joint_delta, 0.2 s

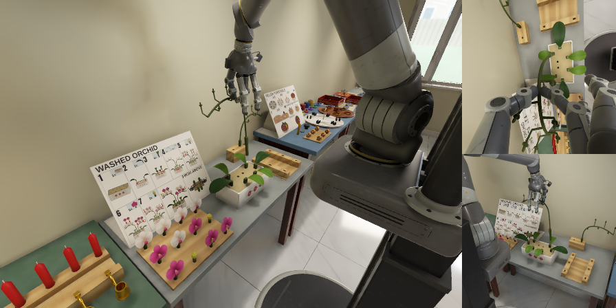R joints -65 40 -90 114 27 68 131, 568 -51 426, 21 -12 -97, -96 18 -23, 1, tips 0 -13 175, 30 95 176, 0 11 177, -30 94 177. Torso joints 839. Base. Camera 24 621 642, 56 -67 -48, -76 -65 3

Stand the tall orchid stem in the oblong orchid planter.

R405479446560526479505499t500521489i500500500m500466480r500500500 B500500500
